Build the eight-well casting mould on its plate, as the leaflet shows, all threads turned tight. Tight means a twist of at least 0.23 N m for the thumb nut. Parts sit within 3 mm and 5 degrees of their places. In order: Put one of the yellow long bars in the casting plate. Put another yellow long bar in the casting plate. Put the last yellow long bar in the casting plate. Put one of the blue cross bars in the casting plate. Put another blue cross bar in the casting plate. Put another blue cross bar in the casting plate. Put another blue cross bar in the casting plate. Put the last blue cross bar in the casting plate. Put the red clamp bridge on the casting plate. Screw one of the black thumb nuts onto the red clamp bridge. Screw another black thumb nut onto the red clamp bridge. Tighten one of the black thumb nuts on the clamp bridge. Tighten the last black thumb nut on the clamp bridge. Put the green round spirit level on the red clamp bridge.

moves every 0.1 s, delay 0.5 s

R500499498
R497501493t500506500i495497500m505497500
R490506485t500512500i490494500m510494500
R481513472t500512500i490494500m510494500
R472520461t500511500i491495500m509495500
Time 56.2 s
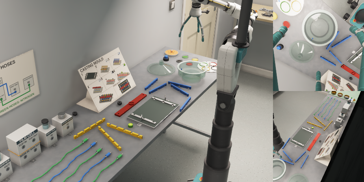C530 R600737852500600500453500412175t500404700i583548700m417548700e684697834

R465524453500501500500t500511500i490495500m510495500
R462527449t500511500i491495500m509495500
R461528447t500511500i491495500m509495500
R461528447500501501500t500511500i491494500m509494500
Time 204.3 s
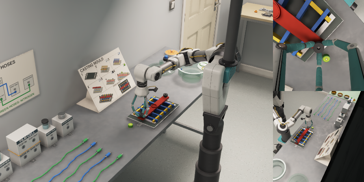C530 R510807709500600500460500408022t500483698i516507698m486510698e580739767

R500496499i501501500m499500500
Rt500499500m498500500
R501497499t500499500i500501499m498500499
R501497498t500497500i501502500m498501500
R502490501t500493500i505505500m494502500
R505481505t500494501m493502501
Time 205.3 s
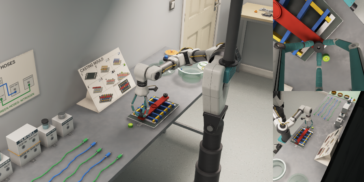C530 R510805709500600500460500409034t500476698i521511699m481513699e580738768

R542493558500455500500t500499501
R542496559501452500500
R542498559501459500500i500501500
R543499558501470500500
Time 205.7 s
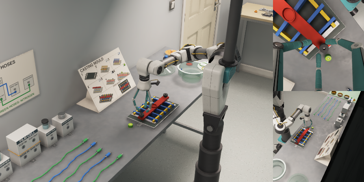C530 R516798718500600500474500404043t500473699i524514699m476514700e588732774

R543499558500483500500
R542500558
R539506554
R534516547
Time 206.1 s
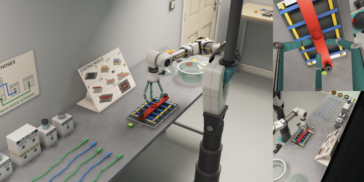C530 R530796738499600500524500403043t500472700i524514700m476514700e610724783

R524523533
R513526518
R505521505
hold
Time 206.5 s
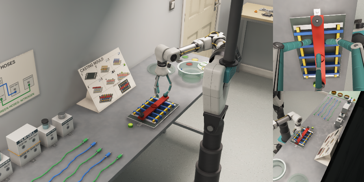C530 R543797758499600499538500408043t500472700i524514700m476514700e631717785

hold
R500500498
hold
hold
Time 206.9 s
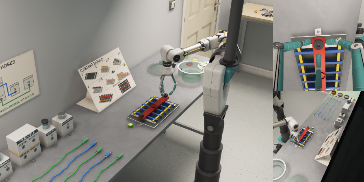C530 R549805767499600499538500408043t500472700i524514700m476514700e638716785

hold
Rt500502500i499499500m500499500
Rt500507500i495496500m505497500
Rt500512500i490494500m510494500
Rt500507500i494497500m506497500
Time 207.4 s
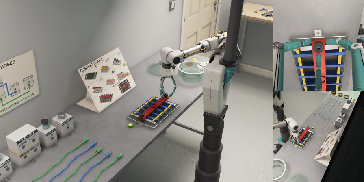C530 R549806767499600500538500408043t500472700i524514700m476514700e638717784

Rt500510497i488493496m512493496
Rt500521492i475485489m524486489
Rt500529487i465479482m535480482
R501498498500512500500t500529488i464479482e501497500
R501498498500529500500t500531487i460477479m538479480
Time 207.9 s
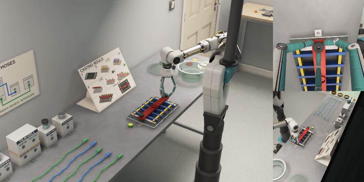C530 R549806767499600500538500408028t500480700i518510700m483510700e638717784

R501498498500546500500t500532486i457477477m540477478
R501498498500555500500i457479477
R501498497500558500500i455482477m538473478
R501497497500558500500i453484477m536471479
R501497497500554500500
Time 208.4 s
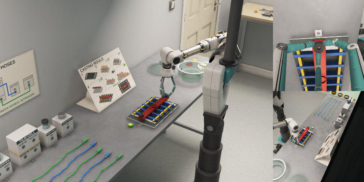C530 R549807767499600500533500406023t500483698i517508699m484509699e638717785

R501497497500546500500i452485476m536470478e500498500
R500497497500540500500
R500497497500536500500i451486476m535469478
R500497497500535500500
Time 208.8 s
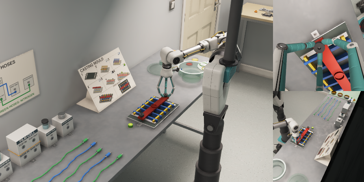C530 R549807767499600500474500403023t500484698i519505699m487512698e638718784

R500497497500534500500t500530487i451488476m535468478
R499497497500530500500
R500497497500523500500
R500497497500516500500
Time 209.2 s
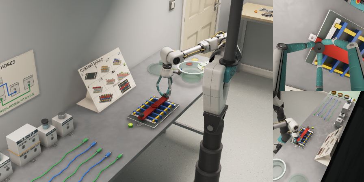C530 R549807767500600500430500429023t500484698i519505699m487512698e638717784

R499497498500513500500i452486476m534467478
R499497498501512500500
R499497498501512500500
R500498498500499500500t501531487i451487476m534466478
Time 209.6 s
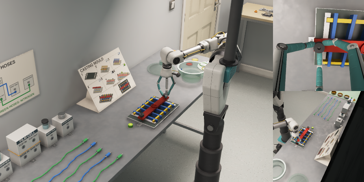C530 R549807767500600500409500458022t500484698i517508699m486511698e638718784

hold
hold
hold
hold
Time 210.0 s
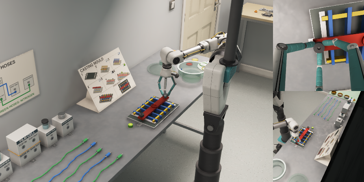C530 R549807767500600500404500472022t500484698i517508699m486511698e638718784

Rt501525491i462485482m531476484
R500496499t500510497i484496495m511489495
Rt500499500i500500501m499500500
R500496498i500501500
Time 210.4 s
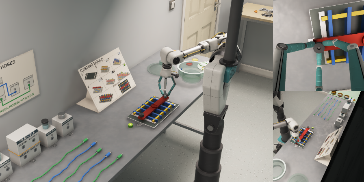C530 R549807767500600500405500469022t500484698i516509699m485510698e638718784

R500496498t500499500i500501500m498500500
R500494498t500499500i501502499m498500500
R498487495t500496500i504503499m496502500
R493478490t500490500i506504500m493503500
R482475477500501500500t500492501
R471476464500502500500i503502501m496501501
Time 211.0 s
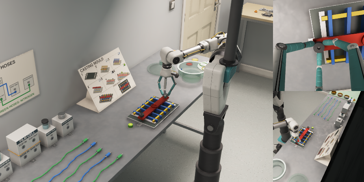C530 R549806767500600500405500470027t500481698i519509700m484512699e638718784

R461483453500504500500
R457489448501505500500i501501500
R456494446501506500500e441519494
R455497445500507500500
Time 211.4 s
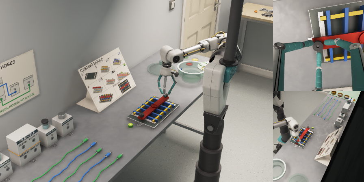C530 R548802765500600500405500470041t500473699i523513699m478514699e636718785

R455498445500507500500
R455499445500507500500m499500500
R455499445500507500500
R455499445500507501500
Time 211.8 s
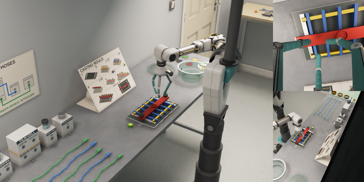C530 R536797751500600500403500474045t500471699i525514700m475515700e618724784

R455499445500507501500
R455501445500507501500e444510470
R456506446500507500500
R458513448500506501500
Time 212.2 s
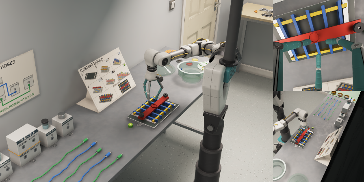C530 R521796733501600500402501482046t500471699i525515700m475515700e596731778

R464523455500505501500
R472532465500504501500
R484534478500503501500
R492529489
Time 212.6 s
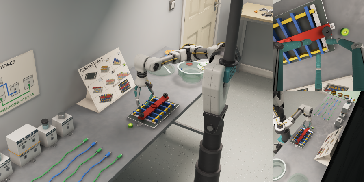C530 R506797715500600500400500490046t500471699i525515700m474515700e577735767

R498518496
hold
hold
R500500499
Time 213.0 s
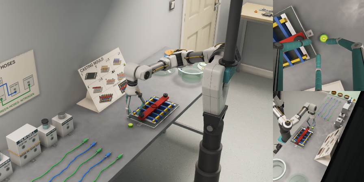C530 R494805701501600500400501496046t500471699i525515700m474515700e566740756

hold
hold
R501507498
R501514498500500499500
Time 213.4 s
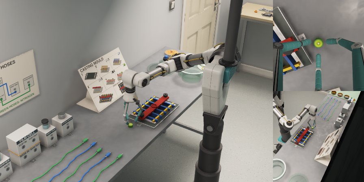C530 R493811700500600500400500497046t500471699i525515700m474515700e566743755

R502519498
R501517499
R501511499
hold
hold
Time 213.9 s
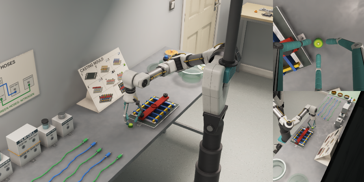C530 R493813700500600500400500497046t500471699i525515700m474515700e566743755

hold
Rt500512500i490494500m510494500
Ri488493500m512493500
Rt500510500
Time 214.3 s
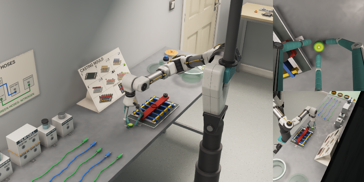C530 R493818700501600500400501497046t500471699i525515700m474515700e567745754

Rt500504500i495497500m506497499
Rt500507499i492496499m509495498
Rt500510498i489494497m513493496
Rt500512497i486492495m516491495
Rt500513497i483491494m518490494
